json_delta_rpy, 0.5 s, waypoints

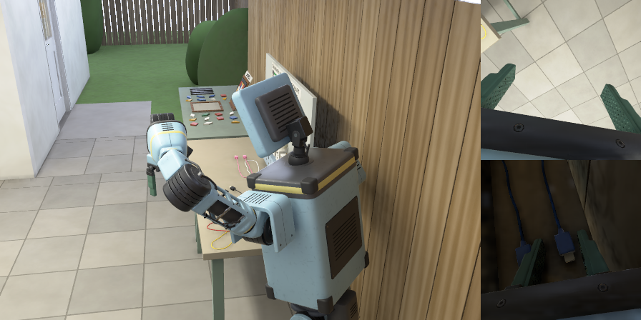R 485 -835 19, 45 -54 -71, -75 -67 4, 42. L 336 328 463, 0 0 -100, 0 100 0, 110. Base. Camera -665 1287 1160, 54 -74 -41, -81 -59 0

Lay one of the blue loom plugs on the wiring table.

{"right": {"position": {"x": 0.1, "y": -0.1, "z": 0.2}, "grip": 0.00}, "left": {"position": {"x": 0.1, "y": 0.0, "z": -0.1}}, "base": {"forward": -0.1, "left": 0.1, "turn_left": 0.0}}
